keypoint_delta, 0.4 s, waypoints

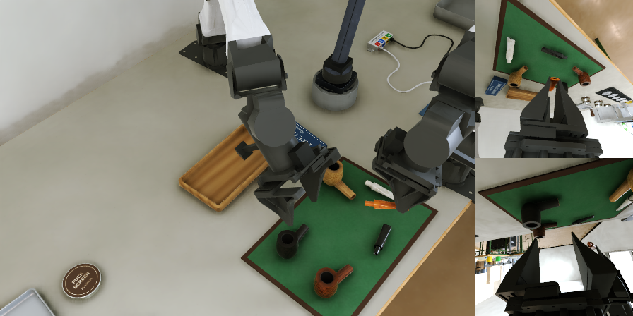R 75 685 486, 49 74 -46, 67 1 74, 62. L 241 666 475, -40 91 0, -29 -13 -95, 13. Camera 772, -3 75 66, 100 4 0

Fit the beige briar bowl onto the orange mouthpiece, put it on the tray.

R591505629462510501483507478 L492506437469479567483478549
